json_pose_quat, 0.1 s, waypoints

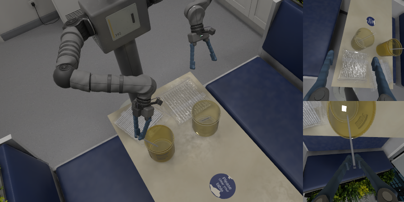R 636 -257 1001, 32 -47 -82, 93 30 19, 8. L 502 219 1049, 54 -18 -82, -4 -98 19, 124. Camera 1215 -394 2092, -53 21 -82, 53 84 -13
{"right": {"position": [0.636, -0.257, 1.001], "rotation": [0.283, 0.584, 0.755, -0.090], "gripper": 0.008}, "left": {"position": [0.502, 0.219, 1.049], "rotation": [0.099, 0.954, 0.010, 0.283], "gripper": 0.124}}

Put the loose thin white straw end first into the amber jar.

{"right": {"position": [0.642, -0.244, 0.968], "rotation": [0.306, 0.551, 0.768, -0.113], "gripper": 0.009}}
